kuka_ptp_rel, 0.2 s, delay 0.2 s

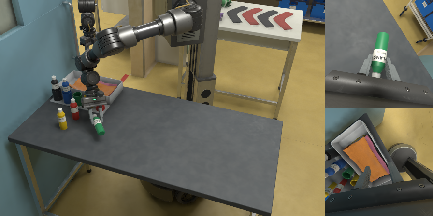R joints 97 17 -111 103 -70 3 49, 494 -129 202, 0 0 -100, -81 -58 0, 46. L joints 86 11 -133 76 -75 -6 78, 542 316 81, 0 52 -85, 99 14 9, 34. Torso joints 866. Base. Camera 614 1632 1142, -23 -76 -61, -96 28 1

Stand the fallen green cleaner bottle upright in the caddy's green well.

L: PTP_REL {A1 1.94, A2 3.79, A3 2.93, A4 5.89, A5 1.54, A6 -1.73, A7 4.51}
L: GRIP(29.4)
